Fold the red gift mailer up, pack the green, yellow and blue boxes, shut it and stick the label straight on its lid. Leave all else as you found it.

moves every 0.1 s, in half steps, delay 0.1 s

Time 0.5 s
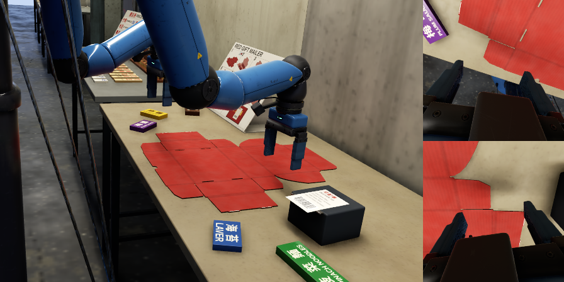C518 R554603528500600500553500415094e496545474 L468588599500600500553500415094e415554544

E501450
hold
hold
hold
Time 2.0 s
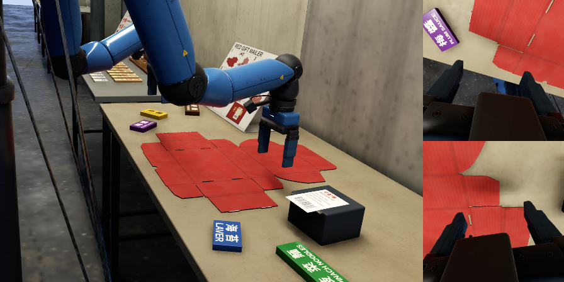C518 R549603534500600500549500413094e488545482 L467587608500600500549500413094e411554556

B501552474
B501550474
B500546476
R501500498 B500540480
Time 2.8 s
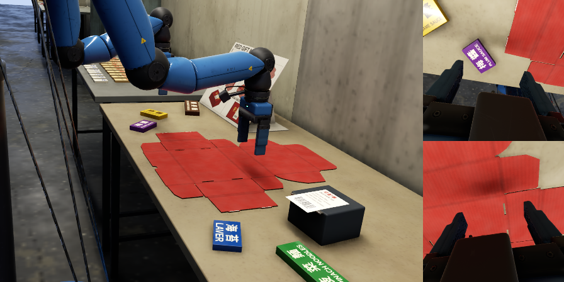C518 R536603551500600500537500407094e469545507 L464588635500600500537499407094e402554590

hold
hold
hold
hold
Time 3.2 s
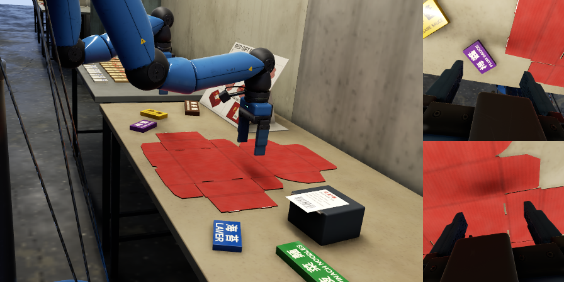C518 R536603550500600500537500407094e469545507 L464588635500600500537500407094e402554591

hold
hold
hold
hold
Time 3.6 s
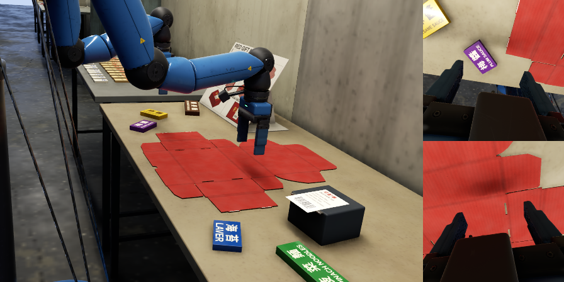C518 R536603551500600500537500407094e469545507 L464588636500600500537500407094e402554591

hold
R481494477498500499460 L500506474504500501460
R461490452494500498460 L497514447509500504460
R442486430493498497460 L494520422513498505460
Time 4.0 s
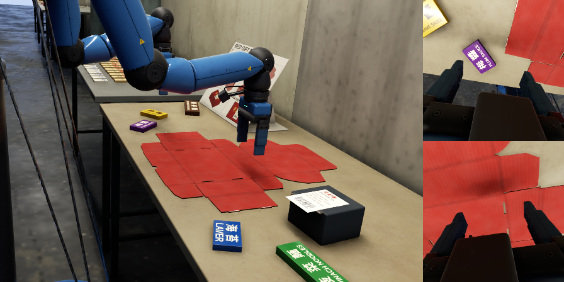C518 R534602549500600499537499407094e467546506 L464588633500600501537501407094e401554590

R430482415493498497500 L495522408515500506500
R427480407493500497460 L496518419511500504460
R428480409491502496460 L499512444507500503460
R430482416490500498460 L500508472504500501460
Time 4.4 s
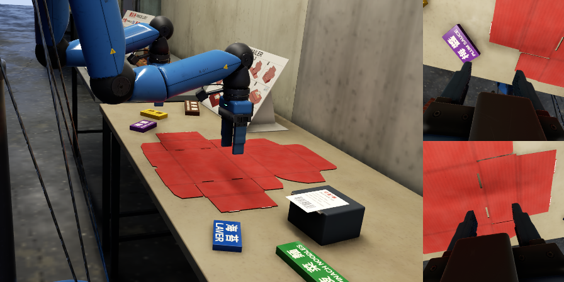C518 R520599531503600494538494408052e450552495 L463593615495599512537512408061e392554585

R436482423492500499463 L500504494500500500460
R448486436492502499500 L499500502498500499467
R461490452
R479494472496500499500
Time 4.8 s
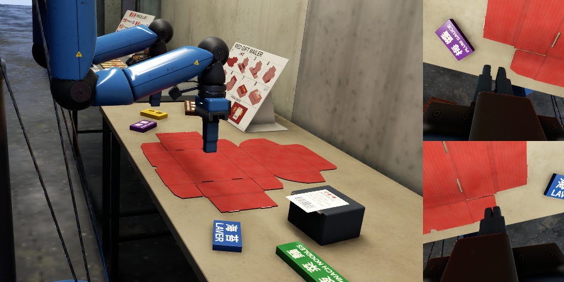C518 R506595514505599489537488408000e434554485 L463594612495599513537514408004e391554585

hold
hold
R501500503499500502500
hold
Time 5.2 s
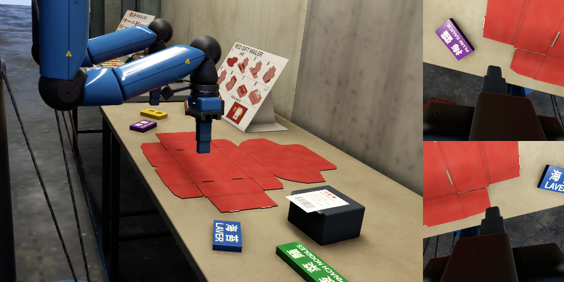C518 R504594511506599487537486408000e430554483 L463594612495599513537514408000e391554585

L500500500
R499504497 L499504497
R496524488 L498524488
R492550477 L495550479
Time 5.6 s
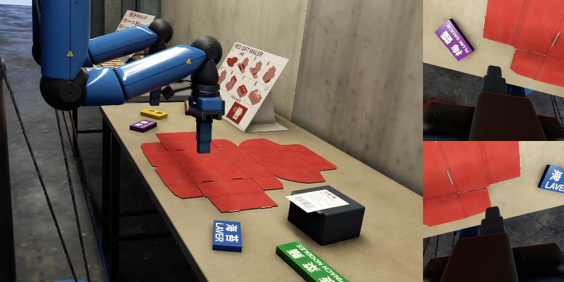C518 R504594511505599487537486408000e431554484 L463594612495599513537514408000e391554585

R488574471500502500500 L491574473500502500500
R488586471 L490586470
R491578484 L495580479
R496566499 L500566489
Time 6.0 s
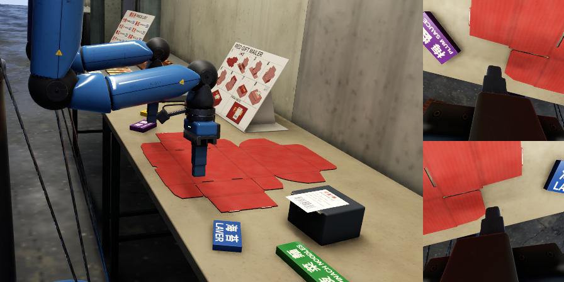C518 R501610505505599487536486408000e425553482 L462609606495599513536514408000e386553585

R499554504 L502552494
R499542504 L501542498
R499524504 L501526498
R499510504 L501510496
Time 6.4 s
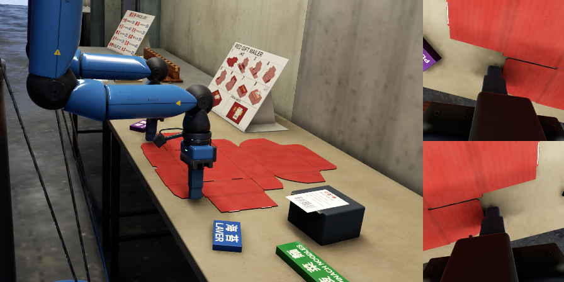C518 R501622505505599487536486408000e425553482 L462622604495599513536514408000e387553585

R496506509 L504506491
R494506515 L506506485
R495506513 L506506485
R496504509 L504504489
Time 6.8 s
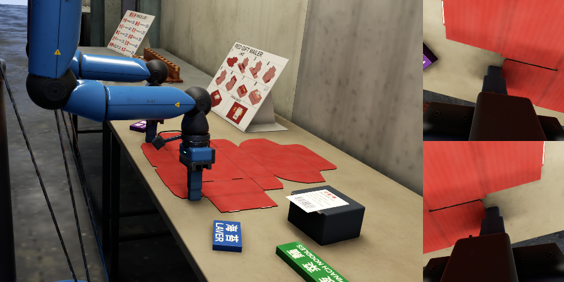C518 R500623506506599486536485408000e426553481 L462623603495599514536515408000e387553585

R497494507 L504494491
R497482507 L504482491
R497468512 L506468490
R493460517 L508460486
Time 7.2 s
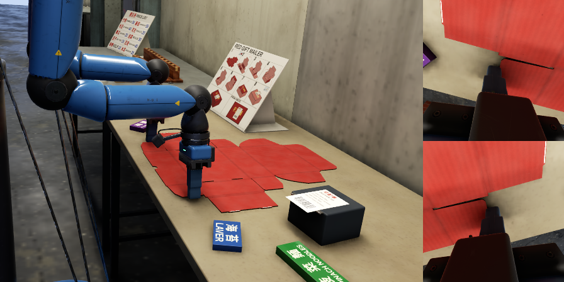C518 R500621507505599486536485408000e425553481 L463621603494599514536515408000e387554585

R490458524 L510458476
R491464522506500502500 L510464476
R500492500511500504500 L500492500489500496500
R510524476517500507500 L492522525481500493500
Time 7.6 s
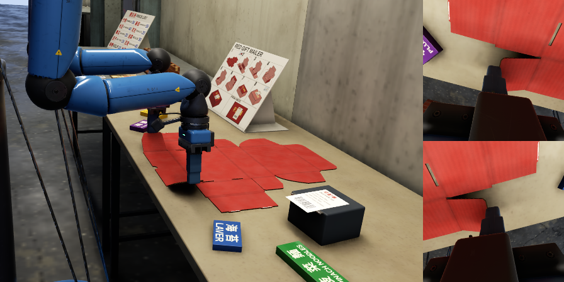C518 R499612510505599486536485408000e425553481 L464613600495599515536516408000e387553586

R510546474519502507500 L490544526481500493500
R505552487517502507500 L495552513485500494500
R501534498 L499536502491500496500
R498510506 L502510494
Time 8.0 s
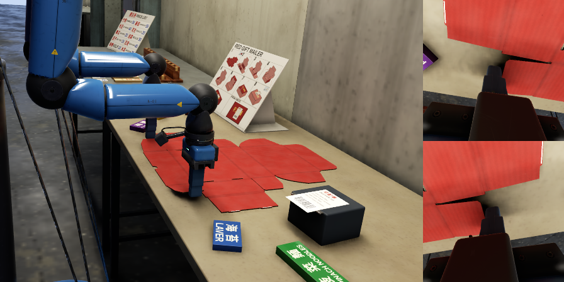C518 R501621505500600499536499407000e425553483 L462621604499600502537502407000e385553584

R496484511 L503484488
R492466514 L505466483
R489450528 L511450472
R482442545502500501500 L518442455
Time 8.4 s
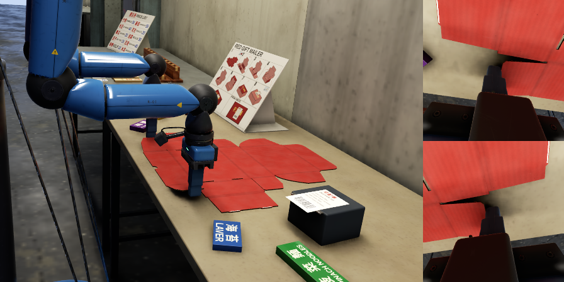C518 R500619507500600499536499407000e424553482 L463619602500600500537500407000e385553584

R475450563 L524450439
R471468574 L529468426
R471490579 L533490423
R472506577 L532504424
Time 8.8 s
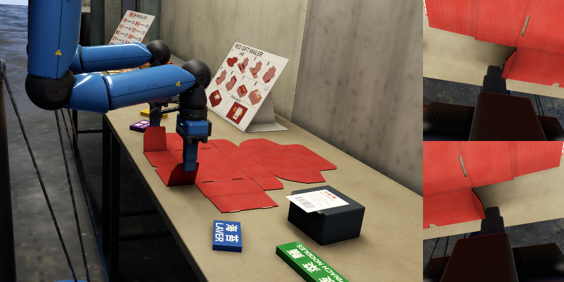C518 R495608520500600499536499407000e426553480 L467608590500600501537501407000e388554586

R474524567 L527522431
R477538558 L523538442
R483544543 L516546459
R489544528 L510546474
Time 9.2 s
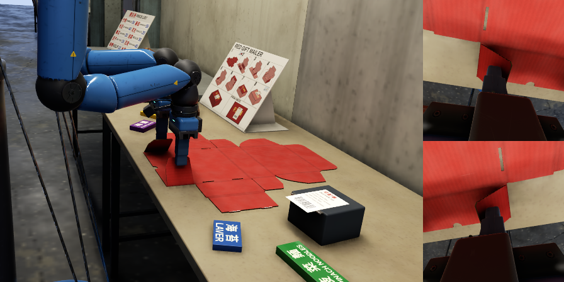C518 R489613535500600499536499407000e430554481 L474613575500600501537501407000e395554587

R494536515 L506536485
R497524507 L503524493
R499512502
R499502502 L501502498
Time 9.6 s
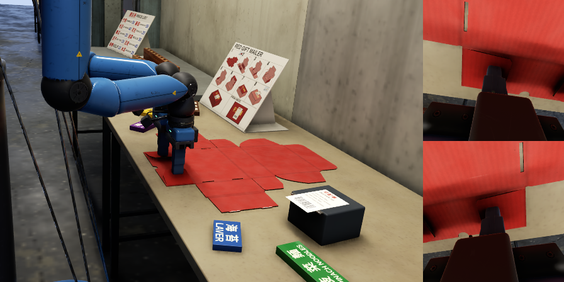C518 R488620539500600500536500407000e432554482 L475620571500600500537501407000e397554586

R507474505 L508474501
R524448505 L521448513
R568454492496500499500 L543454549504500501500
R604478476493502497500 L562478587507498503500
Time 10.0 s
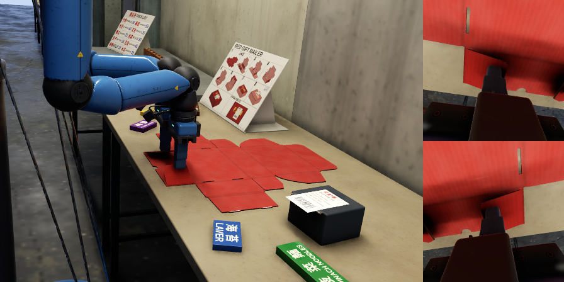C518 R490615539500600500536500407000e433554483 L477615572500600500537500407000e399554586

R623492471493502497500 L570492605507498505500
R628496469491502496500 L573496610509498504500
R629494467491500496500 L573494610509500504500
R625492466491500496500 L569492609509502504500
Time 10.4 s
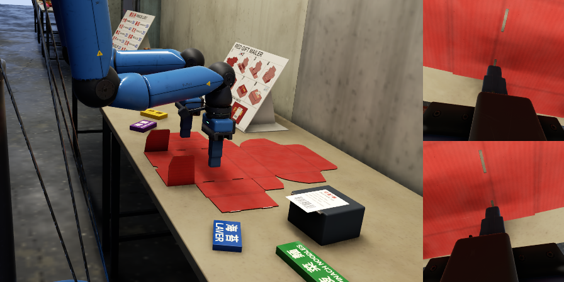C518 R515612534502600495535494406000e447553493 L492612594497600505538506408000e413552587

R619492465493500497500 L566492606508502501500
R612492467493498497500 L560492599508500501500
R592492474493498495500 L548492579506502500500
R568494481495498496500 L537494560504502500500
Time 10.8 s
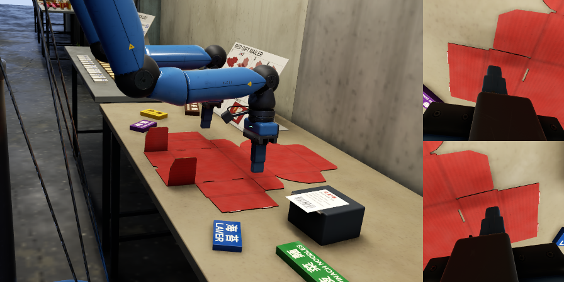C518 R542610526503599489535489407000e467547500 L507610617495599511537512408000e431547594

R535496488 L520496531
L505498510502500501500
hold
hold
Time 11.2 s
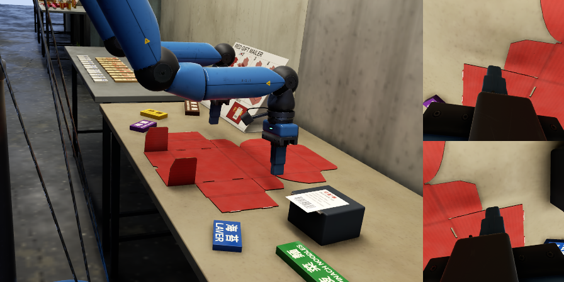C518 R551610524505599487536486408000e474544502 L512610625495599512536514408000e438543597

hold
R502500501
R503508503 L503508499
R505524504 L505524498
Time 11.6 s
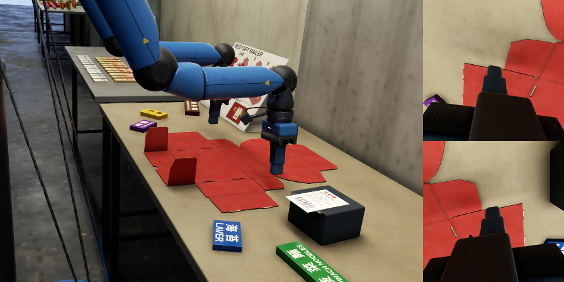C518 R551609524505599487536486408000e474544502 L512609625495599513536514408000e438543597

R502536505 L503536497
R500540504 L503538497
R499540504 L501540496501500498500
R499540504 L500540496
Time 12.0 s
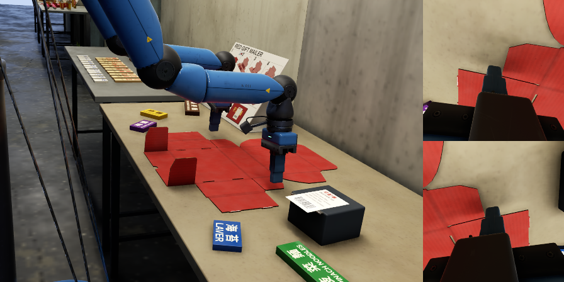C518 R552617525505599487536486408000e476543503 L513616624495599513536514408000e440542598

R499532502 L499532497
R499518502 L501518498
R498506506 L504508495
R495508513 L507508488
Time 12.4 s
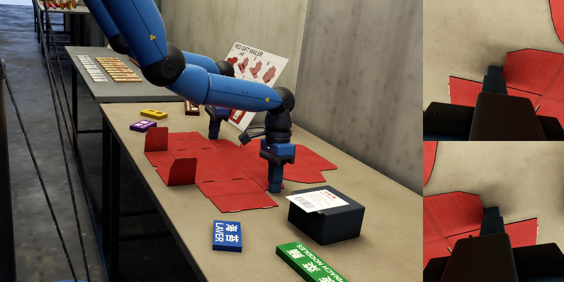C518 R552623525505599487536486408000e478542504 L513623624495599513536514408000e441541598

R494506515 L506508485
L504508489
R497500507 L504500491
R497490507 L504490491
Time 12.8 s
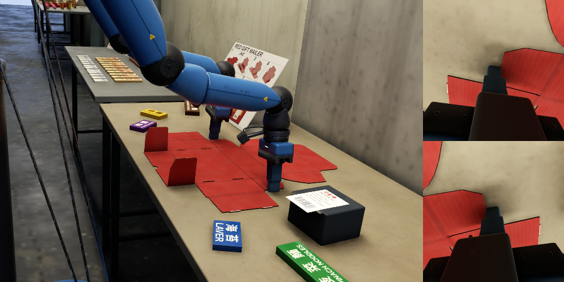C518 R551623526506599486536485408000e478542504 L513623623495599514536515408000e442541597

R496476509 L504476489
R495462513 L506464485
R490458520 L506458479
R487458527 L509458471
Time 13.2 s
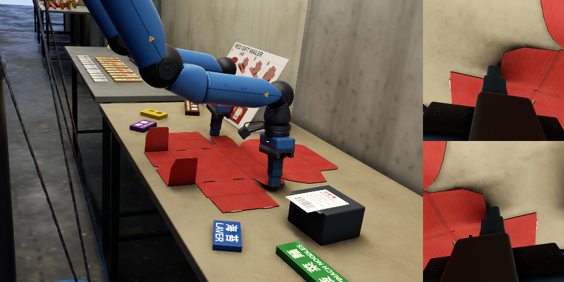C518 R551618527506599486536485408000e476543504 L514618622495599514536515408000e441542597

R492478514507500503500 L506478485494500498500
R505510487513500505500 L495510513486500497500
R510538474517500507500 L490538526481500495500
R510554480519500507500 L492554520481500493500
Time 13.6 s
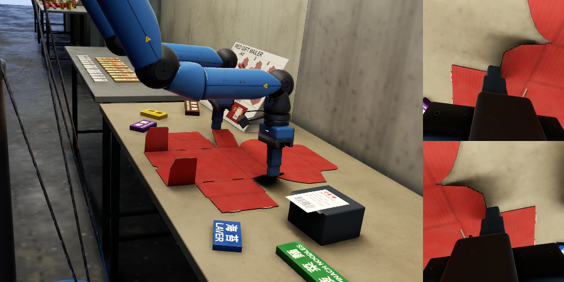C518 R550614528504599490536489407000e475543503 L514614621496599510536511407000e439542597

R503546493515500506500 L497546507488500493500
R497520501 L499520497
R495494507 L501494492498500499500
R493476512 L503476488
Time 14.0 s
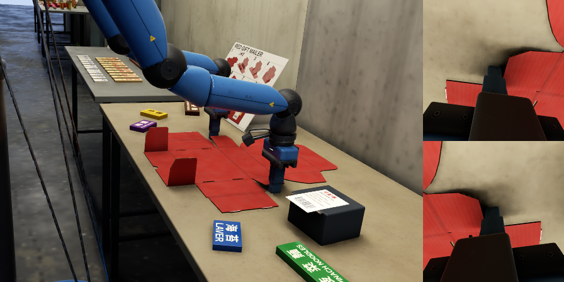C518 R552623526500600500537500407000e479542501 L513623623500600501537501407000e439542600

R491458522 L509458478
R485444537 L515444463
R478444556 L522444444
R472458571 L528458429
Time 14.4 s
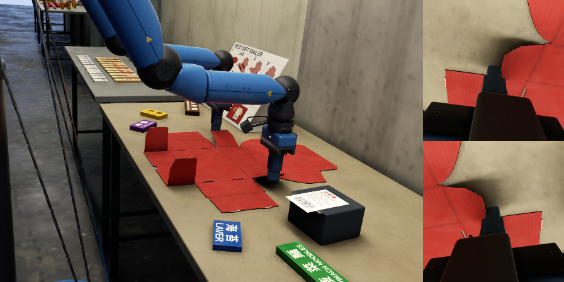C518 R550614530501600499537499407000e476543502 L515614619500600501536501407000e438543598

R469482578 L532482420
R471500579 L533498421
R473516573 L529516426
R475532563 L525532437
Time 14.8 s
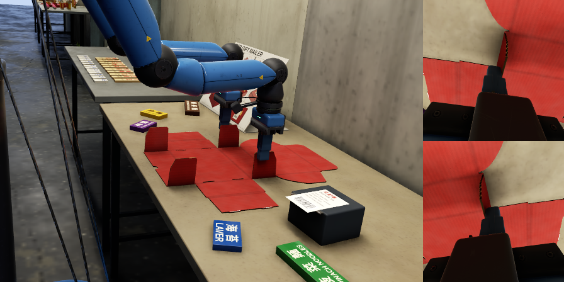C518 R543608546500600499536499407000e474543507 L521608603500600501536501407000e442542592

R478542550 L517542451
R484546535 L511544466
R492540520 L508540480
R496530509 L504530489
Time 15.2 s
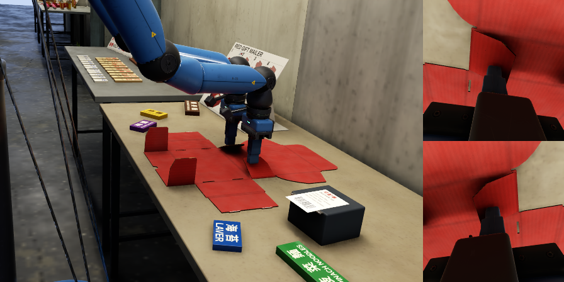C518 R539617557500600499536499407000e475541513 L525617592500600501537501407000e448538589

R499516504 L501516496
R499508502 L501508498
hold
hold
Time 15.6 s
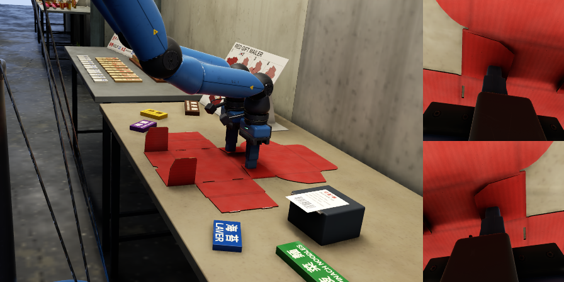C518 R539620558501600500536500407000e476540514 L526620591500600501537501407000e450536588

R496482500 L497482497
R492456499 L493458495
R481442495 L481442493
R464442488500496500500 L470442488
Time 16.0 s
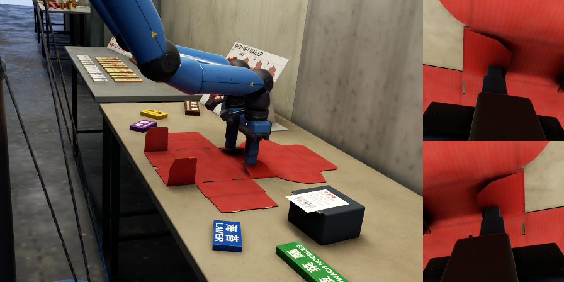C518 R538616558500600500536500407000e474542513 L526616590500600500537500407000e447538588

R444464484499478502500 L476462490
R427490484498456506500
R416504484497442507500
R410506484499436508500 L500502500500504500540
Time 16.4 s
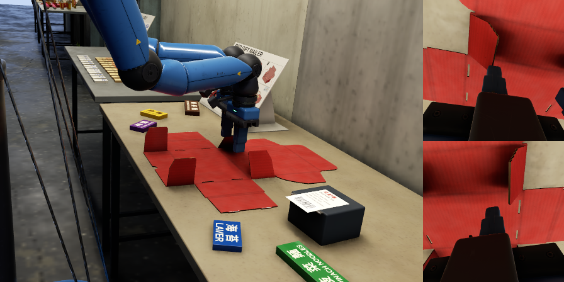C518 R526608556499600499552500415000e464547507 L521608588500600500537500407000e441542587

R406504482499436508500 L500502485500522500540
R403502479501436509500 L495504470500544500540
R403502479501434509500 L490506466499558497540
R406502478502434507500 L483510472499562497540
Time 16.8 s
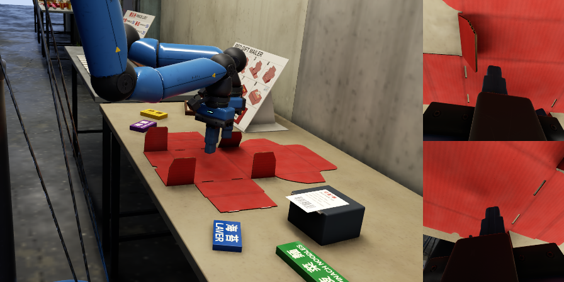C518 R506609552494600497586504450000e450552499 L521609585500600500520500402003e441542586

R407502479503436508500 L479512483500564500540
R409502479505436509500 L477514493500566500540
R413502481505438509500 L475516497500566500540
R419502481503444508500 L475514499500566500533
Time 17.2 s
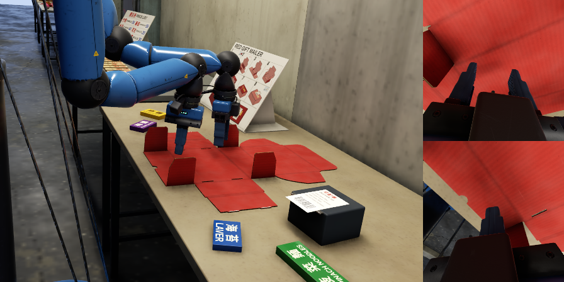C518 R485609547491599496600509498000e438554489 L517611581501600500471500404061e436545585

R434500483503454508500 L475514499500566500500
R451500487504466506500 L475514499502566501500
R474500494503482503500 L472516500502566501500
L474518501500562500500
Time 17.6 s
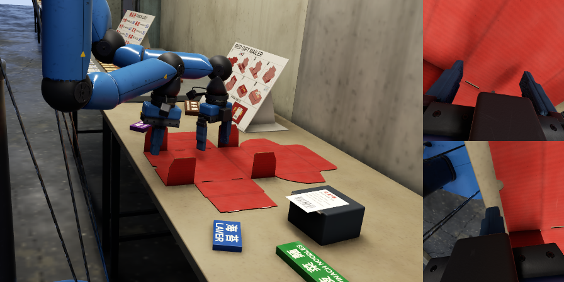C518 R470609543488599495593513534000e432554480 L511615580501600500427500431094e431547585

L481530499500546500500
L489540500500528500500
R500500500500500500500 L494542500500514500500
L498534499
